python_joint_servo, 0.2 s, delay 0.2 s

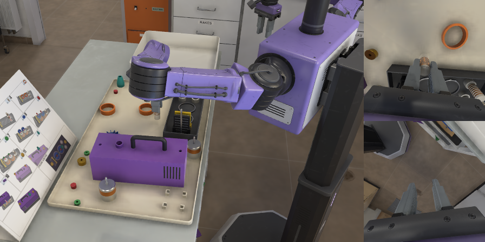R joints 131 92 66 137 55 128 -78, 337 -322 1072, 0 0 -100, 98 -21 0, 33. L joints 110 53 58 114 70 85 57, 455 213 942, 0 0 -100, 41 -91 0, 21. Torso joints 787. Base. Camera -274 1042 1742, 47 -63 -62, -79 -61 2
right.servo_j([2.278, 1.611, 1.154, 2.389, 0.968, 2.235, -1.355])
right.gripper.move(0.033)
left.servo_j([1.926, 0.928, 1.018, 1.997, 1.229, 1.481, 0.988])
left.gripper.move(0.021)
torso.move(0.787)
base.move(0.000, 0.000, 0.000)

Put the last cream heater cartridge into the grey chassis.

right.servo_j([2.278, 1.611, 1.154, 2.388, 0.968, 2.235, -1.356])
left.servo_j([1.973, 0.741, 1.140, 2.014, 1.315, 1.567, 1.140])
left.gripper.move(0.000)
base.move(0.000, 0.000, -0.001)
